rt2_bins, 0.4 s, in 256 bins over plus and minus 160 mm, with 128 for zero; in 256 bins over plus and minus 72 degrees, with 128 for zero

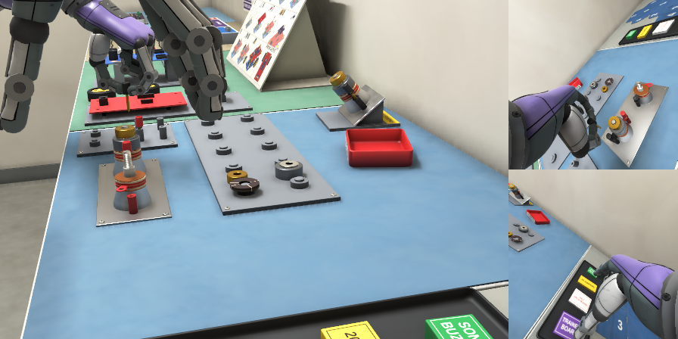R 450 -316 210, 0 0 -100, 100 0 0, 96, tips 15 -12 123, 21 106 124, 4 106 125, -13 107 122. L 468 181 102, 0 1 -100, -90 45 0, 0, tips 17 -35 106, 21 -56 108, 6 -45 63, -10 -42 56. Base. Camera 457 -709 302, 20 92 -34, 97 -22 -4

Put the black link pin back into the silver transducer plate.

0 128 128 128 128 128 128 0 128 128 128 128 128 128 128 128 128 128 128 128 123 59 126 128 128 128 254 129 128 128 128 128 128 128 128 128 128 127 128 128 128 128
